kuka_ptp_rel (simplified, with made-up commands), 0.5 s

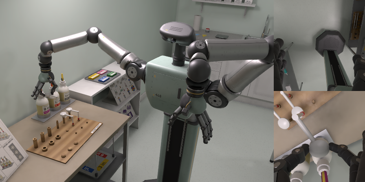R joints 5 118 -29 79 -69 32 94, 334 -729 223, 4 -1 -100, 96 -28 4, 33, tips 0 -27 145, 23 85 142, 0 24 146, -23 85 143. L joints 163 34 -133 113 -78 54 -119, 425 233 420, 0 0 -100, 0 -100 0, 126, tips 0 76 145, 23 -74 147, 0 -74 147, -23 -74 147. Torso joints 713. Base. Camera 1174 481 940, -75 -49 -44, -56 82 5

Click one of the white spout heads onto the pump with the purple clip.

R: PTP_REL {A1 -24.80, A2 5.61, A3 0.70, A4 -29.63, A5 0.88, A6 25.70, A7 -16.54}
R: GRIP(18.1)
